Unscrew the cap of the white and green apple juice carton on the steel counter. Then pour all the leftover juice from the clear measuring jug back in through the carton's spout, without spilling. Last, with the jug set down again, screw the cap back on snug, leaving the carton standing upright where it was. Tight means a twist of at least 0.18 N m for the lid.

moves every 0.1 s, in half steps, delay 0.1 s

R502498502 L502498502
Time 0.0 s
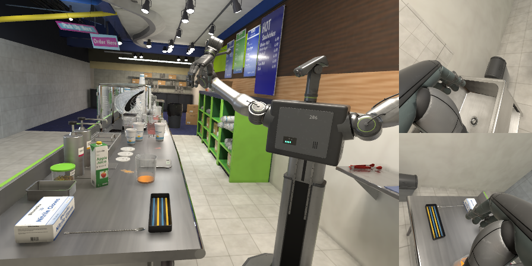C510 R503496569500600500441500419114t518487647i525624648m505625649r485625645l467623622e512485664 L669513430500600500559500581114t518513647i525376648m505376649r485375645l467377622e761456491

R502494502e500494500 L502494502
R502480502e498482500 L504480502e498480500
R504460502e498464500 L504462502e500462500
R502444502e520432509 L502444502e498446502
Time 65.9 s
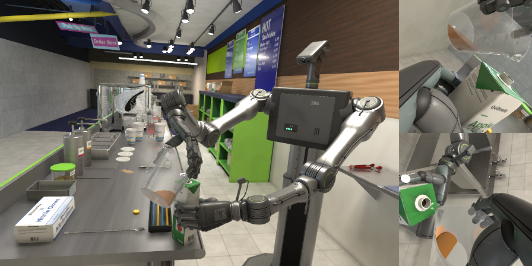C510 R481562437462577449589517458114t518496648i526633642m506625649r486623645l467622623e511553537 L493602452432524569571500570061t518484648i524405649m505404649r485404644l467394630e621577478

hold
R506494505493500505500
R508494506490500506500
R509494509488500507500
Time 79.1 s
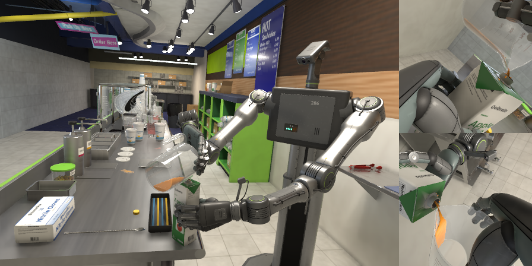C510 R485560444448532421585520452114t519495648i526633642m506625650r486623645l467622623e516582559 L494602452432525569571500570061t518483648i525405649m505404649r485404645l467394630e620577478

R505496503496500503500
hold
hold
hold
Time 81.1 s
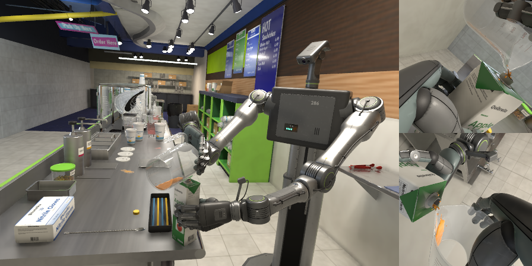C510 R485559444447529420585521451114t519495648i526633642m505625650r486623645l467622623e516583561 L494602452432525569571500570061t518483648i525405649m505404649r485404645l467394630e620577478

R505496503497500501500
R505496503
hold
R505496503496500503500
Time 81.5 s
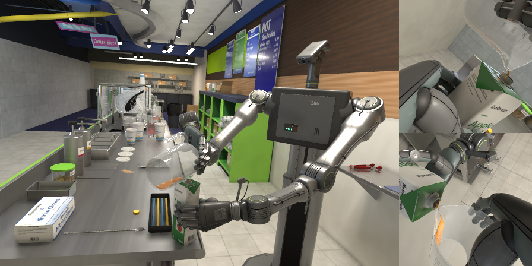C510 R486559444447528420585520451114t519495648i526633642m505625650r486623645l467622623e516583561 L494602452432525569571500570061t518483648i525405649m505404649r485404645l467394630e620577478

hold
hold
Rt497518501m499480501
R505496503497500501500
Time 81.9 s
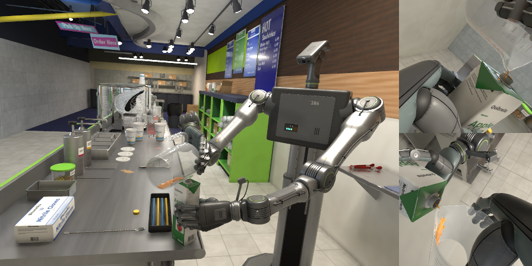C510 R486559444447526420585521451114t519495648i526633642m505625650r486623645l467622623e517584562 L494602452432525569571500570061t518483648i525405649m505404649r485404645l467394630e620577478

R505496503496500503500
hold
R505496503496500503500
R505496503496500503500
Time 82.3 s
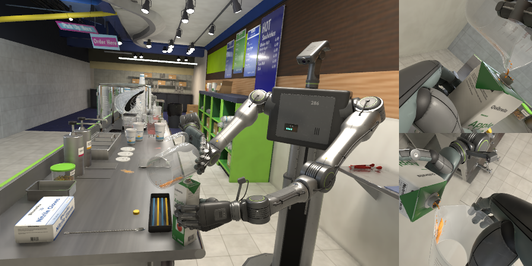C510 R486559445447525419584521451114t519495648i526633642m506625650r486623645l467622623e517585562 L494602452432525569571500570061t518483648i525405649m505404649r485404645l467394630e620577478

hold
R505496503496500503500
R505496503496500503500
R506496505495500502500
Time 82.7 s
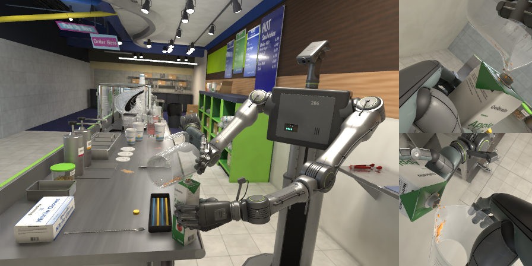C510 R486559445446523419584521450114t519495648i526633642m506625650r486623645l467622623e517585563 L494602452432525569571500570061t518483648i525405649m505404649r485404645l467394630e620577478

R506496505494500504500
hold
R505496504496500505500
R507496504496500505500
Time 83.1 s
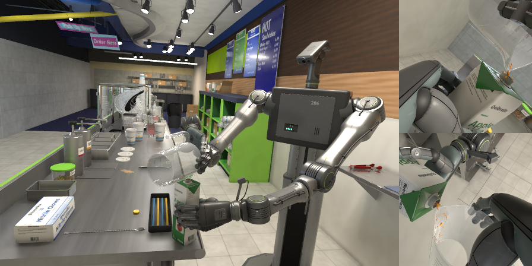C510 R486559445446520418584521450114t519495648i526633642m506625650r486623645l467622623e518587564 L494602452432525569571500570061t518483648i525405649m505404649r485404645l467394630e620577478

R506496505494500504500
R506496505494500504500
R506496505494500504500
R506496505494500504500
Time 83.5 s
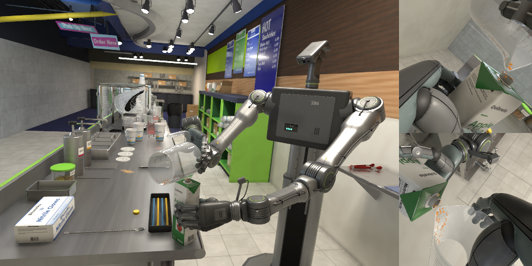C510 R487559446446517418584521449114t519495648i526633642m506625650r486623645l467622623e519588565 L494602452432525569571500570061t518483648i525405649m505404649r485404645l467394630e620577478

R507496504494500504500
R507496504494500504500
R505496503494500504500
R506496505496500505500
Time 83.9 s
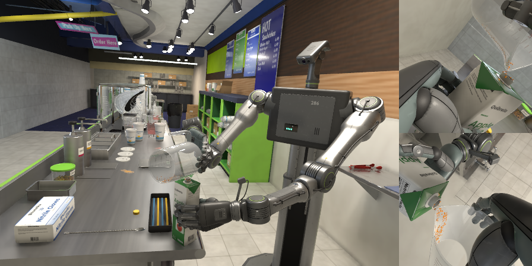C510 R487558447445514417583521448114t519495648i526633642m506625650r486623645l467622623e520589567 L494602452432525569571500570061t518483648i525405649m505404649r485404645l467394630e620577478

R506496505496500505500
R506496505496500505500
R505496503494500504500
R505496503
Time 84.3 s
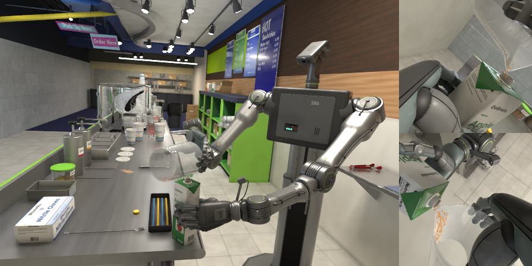C510 R487558447445510417583521448114t519495648i526633642m506625650r486623645l467622623e520591568 L494602452432525569571500570061t518483648i525405649m505404649r485404645l467394630e620577478

hold
hold
hold
hold
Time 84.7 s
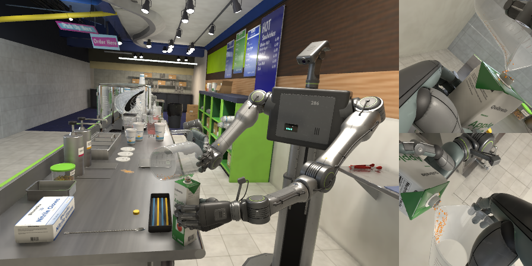C510 R488558447445508417583521448114t519495648i526633642m506625650r486623645l467622623e521591568 L494602452432525569571500570061t518483648i525405649m505404649r485404645l467394630e620577478

R503496499503500499500
R500494496509500495500
R496492489516500490500
R493492483525500486500
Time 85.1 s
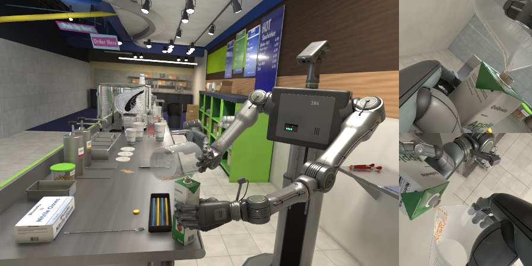C510 R487558447445510417583521448114t519495648i526633642m506625650r486623645l467622623e520591568 L494602452432525569571500570061t518483648i525405649m505404649r485404645l467394630e620577478

R489492477532500480500
R486492473538500476500
R485492472542502474500
R485494472545502473500
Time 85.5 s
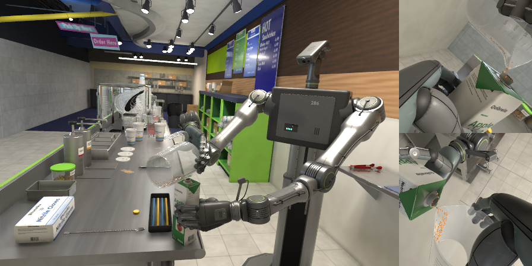C510 R485558444447529420585521451114t519495648i526633642m506625650r486623645l467622623e516582560 L494602452432525569571500570061t518483648i525405649m505404649r485404645l467394630e620577478

R485498472545502473500
R484502474543500472500
R478508485540504473500
R467512499537508474500
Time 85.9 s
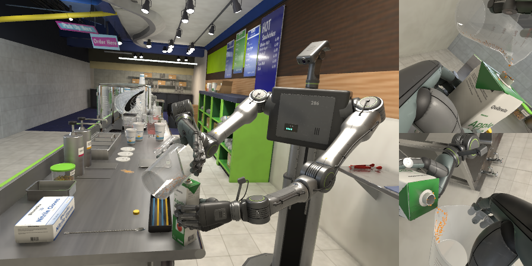C510 R482560439453555431588519456114t519496648i526633642m506625650r486623645l467622623e512568548 L494602452432525569571500570061t518483648i525405649m505404649r485404645l467394630e621577478

R451516523535518475500
R436520544532524476500
R426524568528532478500
R424528587523536480500
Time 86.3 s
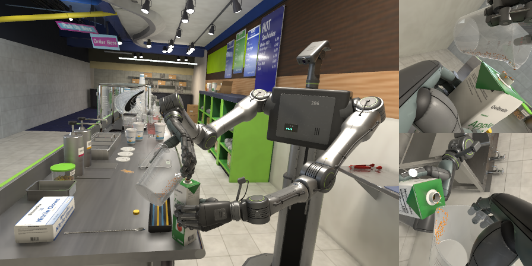C510 R475564442459574448587515453114t519496648i526633642m505625650r486623645l467622623e508557543 L494602452432524569571500570061t518483648i525405649m505404649r485404645l467394630e621577478

R432530602519540480500
R442530614517542479500
R455528623516544481500
R463528629514544480500
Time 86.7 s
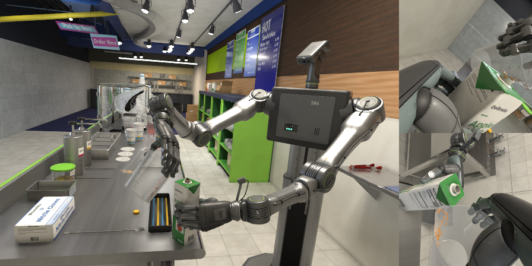C510 R463570458459585466577512437114t518496648i526633642m505625650r486623645l467622623e502556552 L493602452432525569571500570061t518483648i525405649m505404649r485404645l467394630e621577478

R469530632514544480500
R469530632512544479500
R469530632511544478500t499518501i499476507
R469528632509544478500
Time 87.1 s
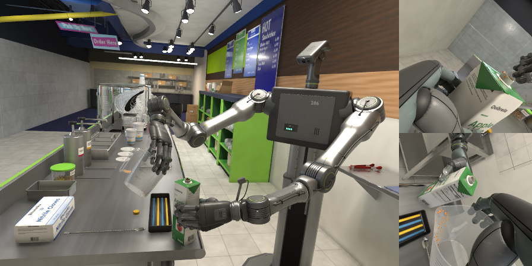C510 R456575480463591483560510421114t518496648i526633642m505625650r486623645l467622623e497562569 L494602452432525569571500570061t518483648i525405649m505404649r485404645l467394630e621577478

R466528633507544477500
R465528634507544477500
R465530634504544478500
R467530635503544477500
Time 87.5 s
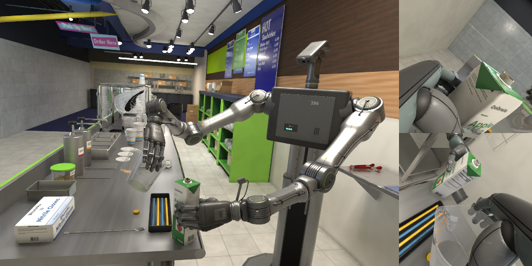C510 R451581502473596496540507408114t519496648i526633642m505625650r486623645l467622623e493563589 L494602452432525569571500570061t518483648i525405649m505404649r485404645l467394630e621577478

R467530635501544476500
R466530637501544476500
R464530636498544477500
R463530638498544477500
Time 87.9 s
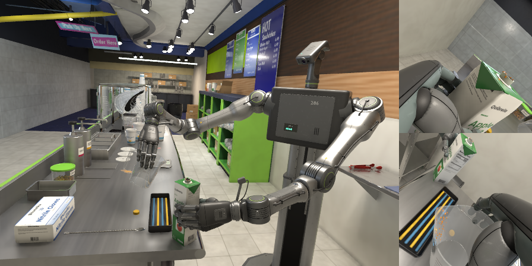C510 R445587524486599502516504401114t519496648i526633642m505625650r486623645l467622623e491561612 L494602452432525569571500570061t518483648i525405649m505404649r485404645l467394630e621577478

R465530639495544478500
R465532639495544478500
R467532640493544479500
R467532640491544478500
